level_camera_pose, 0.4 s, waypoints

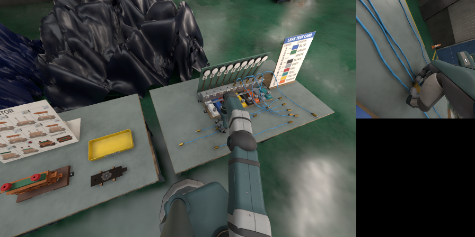R 280 765 362, -40 92 -5, 31 8 -95, 9, tips 18 30 107, 18 64 107, 6 43 74. Base. Head 70 60. Camera 1565, 0 87 50, 100 0 0
R570691340460592495531508405009t500500500i500500500m500500500 B500500500 E500500

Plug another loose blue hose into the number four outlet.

R570695340461592495531508405007i500495500
